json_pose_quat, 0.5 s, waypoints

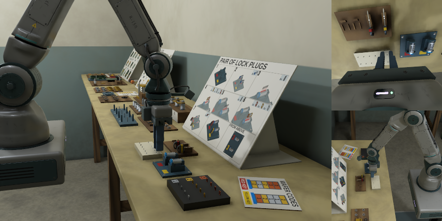R 427 -94 36, 0 0 -100, 0 -100 0, 12. Camera 205 -948 331, 27 94 -22, 96 -27 0
{"arm": {"position": [0.427, -0.094, 0.036], "rotation": [0.001, -1.000, -0.001, 0.000], "gripper": 0.012}}

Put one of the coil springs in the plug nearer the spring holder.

{"arm": {"position": [0.427, -0.095, 0.027], "rotation": [0.002, -1.000, -0.001, 0.000]}}
